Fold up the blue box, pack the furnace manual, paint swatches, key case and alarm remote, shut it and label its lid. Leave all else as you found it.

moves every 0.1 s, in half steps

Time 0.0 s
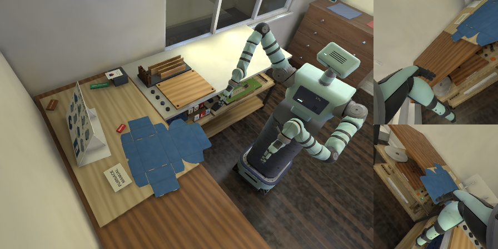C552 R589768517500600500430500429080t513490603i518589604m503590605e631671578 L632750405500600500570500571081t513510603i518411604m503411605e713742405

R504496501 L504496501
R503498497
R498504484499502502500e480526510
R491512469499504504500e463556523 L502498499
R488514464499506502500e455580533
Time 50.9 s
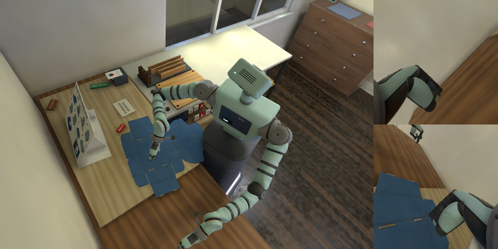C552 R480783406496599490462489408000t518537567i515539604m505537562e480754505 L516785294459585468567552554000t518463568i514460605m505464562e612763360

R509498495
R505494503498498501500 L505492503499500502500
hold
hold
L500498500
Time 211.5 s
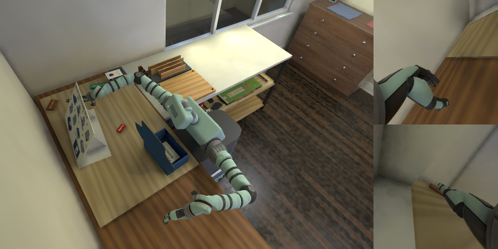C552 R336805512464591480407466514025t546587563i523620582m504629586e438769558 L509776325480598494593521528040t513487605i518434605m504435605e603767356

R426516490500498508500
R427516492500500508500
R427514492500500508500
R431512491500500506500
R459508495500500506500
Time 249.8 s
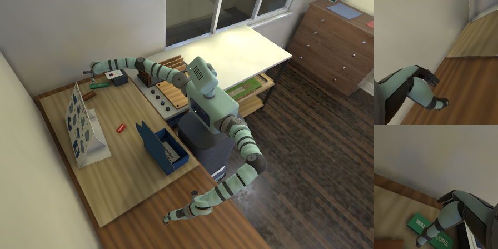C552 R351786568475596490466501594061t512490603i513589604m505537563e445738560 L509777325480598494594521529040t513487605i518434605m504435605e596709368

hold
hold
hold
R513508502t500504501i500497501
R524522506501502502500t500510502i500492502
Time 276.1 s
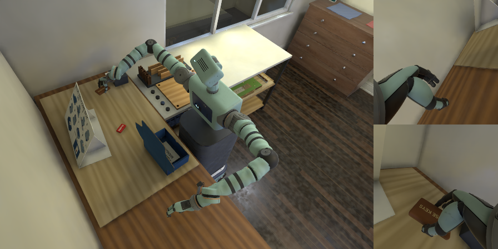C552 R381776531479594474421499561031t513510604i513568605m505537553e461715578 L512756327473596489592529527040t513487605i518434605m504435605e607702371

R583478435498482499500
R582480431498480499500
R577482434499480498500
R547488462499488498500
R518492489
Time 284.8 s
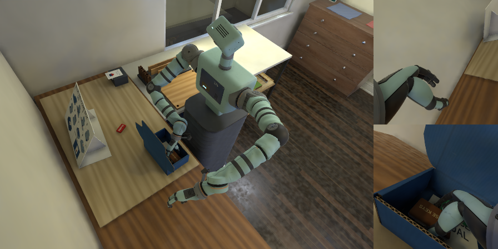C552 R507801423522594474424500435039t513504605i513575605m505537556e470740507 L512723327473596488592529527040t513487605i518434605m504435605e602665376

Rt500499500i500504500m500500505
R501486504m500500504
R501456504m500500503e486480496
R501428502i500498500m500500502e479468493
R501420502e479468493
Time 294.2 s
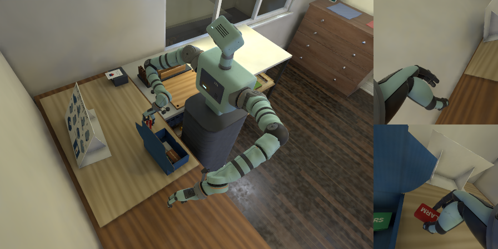C552 R467779465503594466401499490020t513515605i513558605m505538553e462734552 L512723327473596488592529527040t513487605i518434605m504435605e602665376

R578492465499464498500e497510468
R576492466499464498500t501514497i501486496e496506464
R573490465499464498500t502516497i502485496e497506461
R561490460499464498500t501516497e495500460
R548492455500464500500e492492459
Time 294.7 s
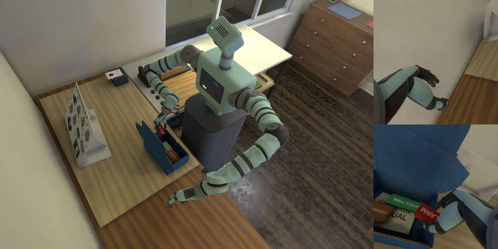C552 R486777454514594470410500457020t513515605i513558605m505538553e461737542 L512723327473596488592529527040t513487605i518434605m504435605e602665376

R534494451500464500500e488484458
R523502450499466498500e487480462
R512530461499474498500e497496474
R505562474498482499500e507514488
R503584489498490499500e518528497
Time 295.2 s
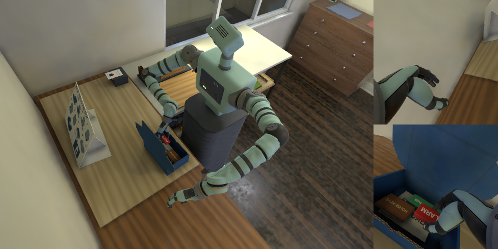C552 R491787443522594474423500436020t513515605i513558605m505538553e460736533 L512723327473596488592529527040t513487605i518434605m504435605e602665376

R500590500e524534504
R499562504
R499530504
R497516503t501513497i501487496
R499512502t501508499i500492498
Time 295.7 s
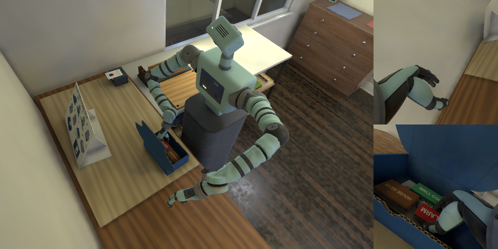C552 R491800443522594474424500435020t513515604i513558605m505538553e465742534 L512723327473596488592529527040t513487605i518434605m504435605e602665376

R501508502t501506499i500494498
hold
R501500504t501508499i501493498
Rt501510499i502491498
Rt500508499i501492499
Rt500503500i500498500
Rt500499500i500501500
Rt500498500i500501500
Rt500498500i500502500
Rt500497500i500502500
Rt500495500i500504500
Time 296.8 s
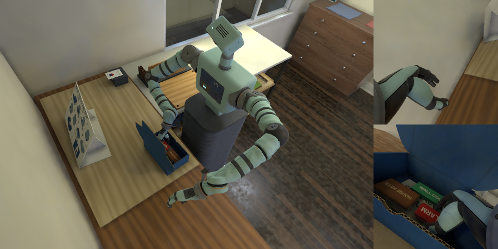C552 R491801443522594474424500435024t514512604i513561605m505538553e465742534 L512723327473596488592529527040t513487605i518434605m504435605e602665376

Ri499504500
Ri499505500
Rt500501500
R499494502
R499466502i500503500
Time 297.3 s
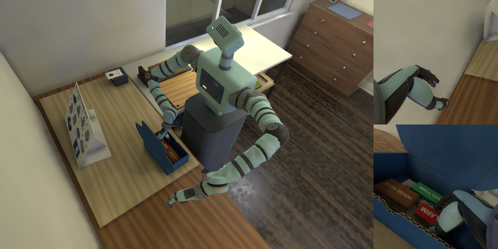C552 R491799443522594474424500436029t514510604i512565605m505538553e465742534 L512723327473596488592529527040t513487605i518434605m504435605e602665376

R501436502m500500501e480472497
R501422502t499501500m500499504e476466494
R501420502i500501501m500498506e477466494
R502420501m500499506e479466491
R501428502m500500505
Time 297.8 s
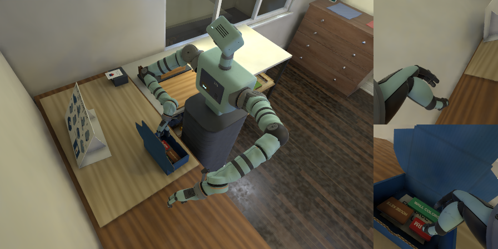C552 R491779443522594474423500436028t513511604i512567606m505536559e459734533 L512723327473596488592529527040t513487605i518434605m504435605e602665376

R501456502m500501504
R501484502
hold
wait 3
R501496504i501501500
hold
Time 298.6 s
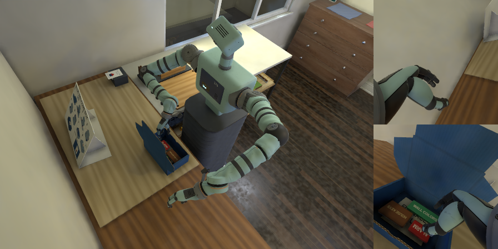C552 R491775443522594474424500436029t513511604i512567606m505537562e458732532 L512723327473596488592529527040t513487605i518434605m504435605e602665376

hold
hold
B499500500
B492501500
B479504500
B465507500
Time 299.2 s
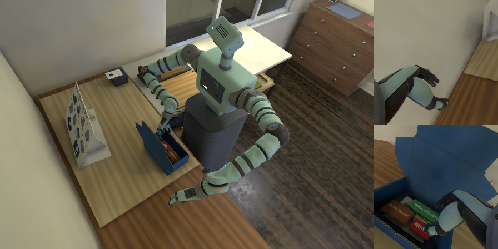C552 R494776444523594474424501436029t513511604i513568606m505537562e462732534 L514724328474596489592528527040t513487605i518434605m504435605e607665378

R513492509 B454508500
B447509500
B445510499
B447510499
B453508500
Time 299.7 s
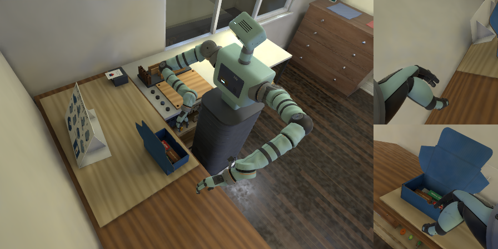C552 R522775459522594474423500436029t513511604i513568606m505537562e487732548 L542722343473595488592530527040t513487605i518434605m504435605e632665391

B465506500
B478504500
hold
hold
hold
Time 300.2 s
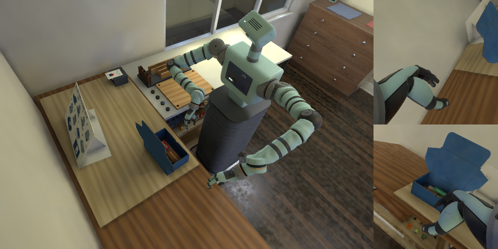C552 R530775463522594474423500436029t513511604i513568606m505537562e497731552 L551723347473596488592529527040t513487605i518434605m504435605e640665396

hold
hold
hold
hold
hold
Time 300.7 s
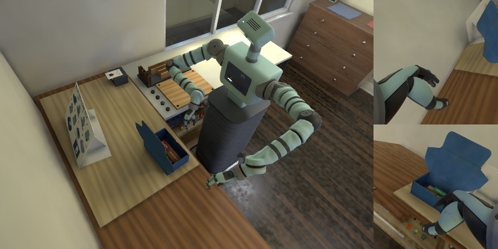C552 R530775463522594474423500436029t513511604i513568606m505537562e497732552 L551723347473596488592529527040t513487605i518434605m504435605e641665396

hold
hold
hold
L512488497498498501500
L531474483493496504500
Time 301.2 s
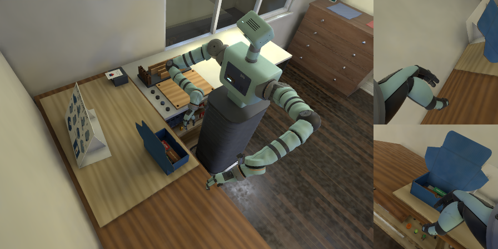C552 R530775463522594474423500436029t513511604i513568606m505537562e497732552 L550723346473596488592529527040t513487605i518434605m504435605e642665396

L551458467488492508500
L572448454486488508500
L593442447482484511500e572494513
L611446444483482515500e585504515
L619462450485482519500e596526516
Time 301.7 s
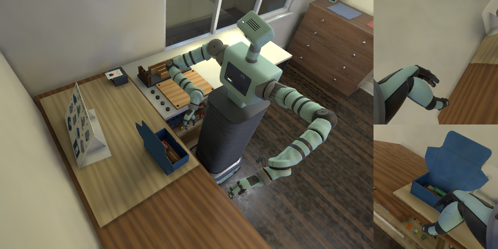C552 R530775463522594474423500436029t513511604i513568606m505537562e497732552 L569711334467590473586541532040t513487605i518434605m504435605e661664399

L618486462488482522500e601550517
L602516477495484526500e594578515
L573542492507488531500e576602510
L542566503532490539500e551620504
Re500500500 L509584510558492544500e519632495
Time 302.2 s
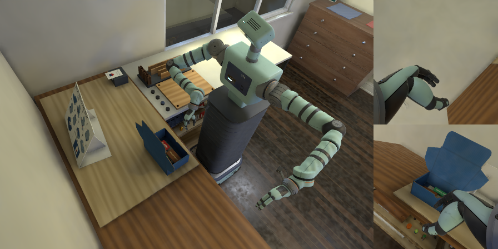C552 R530775463522594474423500436029t513511604i513568606m505537562e497731552 L595714326450580466566561544040t513487605i518434605m504435605e683688402

L469598521575498543500e487638489
L424600540580508540500e453632482
L385592564578516532500e428618479
L359576582571522523500e409602480
L348554595563528517500e398582483
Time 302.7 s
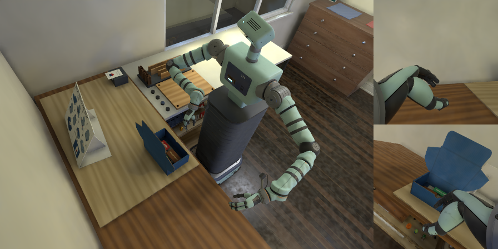C552 R530775463522594474423500436029t513511604i513568606m505537562e497732552 L571743341423558528553532579040t513487605i518434605m504435605e669722398

L351532605555530509500e394562486
L363516603546528501500e400542491
L388506594535524498500e411526494
L416498578524520497500e429516499
L446494553516514498500
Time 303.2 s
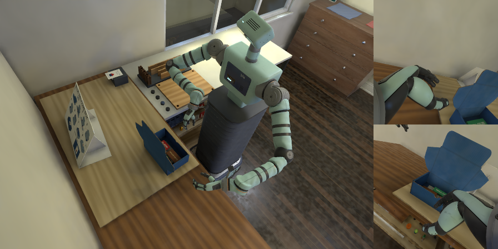C552 R530775463522594474423500436029t513511604i513568606m505537562e497732552 L536748368435536566572503569040t513487605i518434605m504435605e643733395

L475494528
L494496510502502499500
L502496501
hold
hold
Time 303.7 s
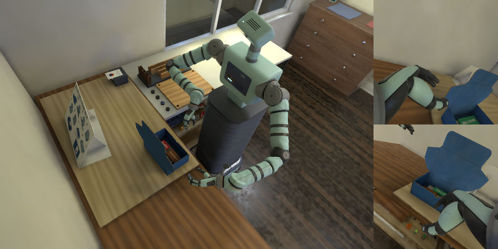C552 R530775463522594474423500436029t513511604i513568606m505537562e497732552 L532748372437534570574500567040t513487605i518434605m504435605e640733395

hold
Rt500497501i500504501m500500506
Rt500490501i502512501m499504522
Rt500483500i504516500m498524538
Rt500483498i504516498m498544535
Rm499544520
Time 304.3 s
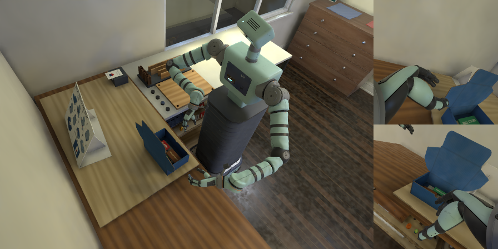C552 R530775463522594474423500436054t513498605i516582606m504548594e497732552 L533748371437534570574500567040t513487605i518434605m504435605e640733395

Rt500494498m500531505
Rm500516500
hold
Rm500503500
hold
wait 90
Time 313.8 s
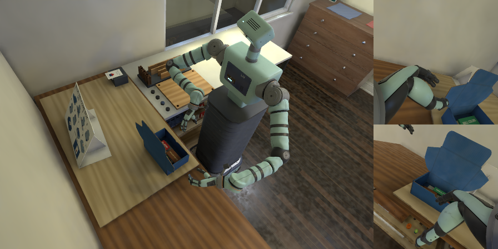C552 R530775463522594474423500436080t513489603i517588605m503590605e497732552 L533748371437534570574500567040t513487605i518434605m504435605e640733395

R482466468500494508500t500505502i500498501m500498500 L491500505t500498500i500502500m500502500
R462434434501486516500t500513502i500493501m500493500 L479504508t500496500m500501500
R457424423499484519500t500516501i501488500m500488500 L475508507t500490498i500506499m500503499
R455422423499484519500i501489500m500488500e483436440 L476508505t500499500i500501500m500501500
R458420425499484519500t500509499i500491499m500488500e488434443 L477504507t500502500
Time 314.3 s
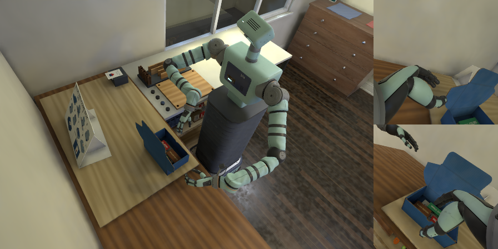C552 R521760447512596476432491427060t513504605i518576605m503579605e493719539 L527750372437534570574500567031t513481604i518438605m504437605e635734396

R458422427497484520500i500489500m500488500e495442447 L477504508
R458422427497484520500t500508500i500495500m500489500 L479504508498502501500
R458424425499486519500i500495500m500495500 L478506510
R456422425499486519500t500502500i500499500m500500499 L477504508
R456424425497484520500t500506500i500494500m500499500 L477506507
